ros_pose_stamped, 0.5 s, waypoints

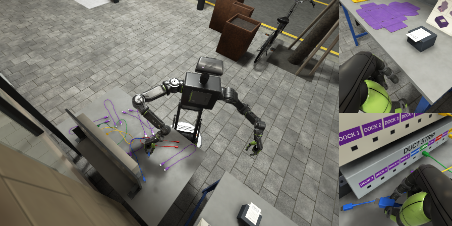R 539 -314 154, 60 3 -80, 4 -100 -1, 4, tips 17 33 124, 16 59 125, 7 45 62, -10 43 56, -22 42 51. L 395 456 179, 39 -45 -80, -74 -67 1, 18, tips 15 -24 124, 15 -70 125, 6 -44 74, -9 -40 66, -21 -39 59. Base. Camera 947 -178 1310, -57 -3 -82, -16 98 8
right_pose: {position: {x: 0.5386, y: -0.3141, z: 0.1536}, orientation: {x: -0.948, y: -0.017, z: -0.317, w: 0.012}}
right_gripper: {position: 0.0038}
right_thumb: {thumb_x: 0.0169, thumb_y: 0.0333, thumb_z: 0.1244}
right_index: {index_x: 0.0161, index_y: 0.0591, index_z: 0.1253}
right_middle: {middle_x: 0.0066, middle_y: 0.0450, middle_z: 0.0622}
right_ring: {ring_x: -0.0104, ring_y: 0.0432, ring_z: 0.0555}
right_little: {little_x: -0.0220, little_y: 0.0420, little_z: 0.0508}
left_pose: {position: {x: 0.3948, y: 0.4555, z: 0.1790}, orientation: {x: 0.868, y: -0.384, z: 0.285, w: 0.131}}
left_gripper: {position: 0.0181}
left_thumb: {thumb_x: 0.0149, thumb_y: -0.0238, thumb_z: 0.1243}
left_index: {index_x: 0.0152, index_y: -0.0702, index_z: 0.1253}
left_middle: {middle_x: 0.0064, middle_y: -0.0436, middle_z: 0.0740}
left_ring: {ring_x: -0.0095, ring_y: -0.0401, ring_z: 0.0656}
left_little: {little_x: -0.0210, little_y: -0.0389, little_z: 0.0592}
base: {forward: 0.0000, left: 0.0000, turn_left: 0.000}

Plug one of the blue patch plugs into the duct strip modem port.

right_pose: {position: {x: 0.4761, y: -0.4122, z: 0.1314}, orientation: {x: -0.933, y: 0.169, z: -0.313, w: -0.053}}
right_gripper: {position: 0.0000}
right_thumb: {thumb_x: 0.0169, thumb_y: 0.0475, thumb_z: 0.1194}
right_index: {index_x: 0.0183, index_y: 0.0450, index_z: 0.1204}
right_ring: {ring_x: -0.0106, ring_y: 0.0435, ring_z: 0.0553}
right_little: {little_x: -0.0213, little_y: 0.0413, little_z: 0.0517}
left_pose: {position: {x: 0.3955, y: 0.4554, z: 0.1784}, orientation: {x: 0.869, y: -0.384, z: 0.284, w: 0.130}}
left_gripper: {position: 0.0182}
left_thumb: {thumb_x: 0.0154, thumb_y: -0.0243, thumb_z: 0.1243}
left_index: {index_x: 0.0151, index_y: -0.0705, index_z: 0.1253}
left_middle: {middle_x: 0.0064, middle_y: -0.0439, middle_z: 0.0737}
left_ring: {ring_x: -0.0096, ring_y: -0.0404, ring_z: 0.0649}
left_little: {little_x: -0.0213, little_y: -0.0396, little_z: 0.0586}
base: {forward: 0.0000, left: -0.0002, turn_left: 0.000}
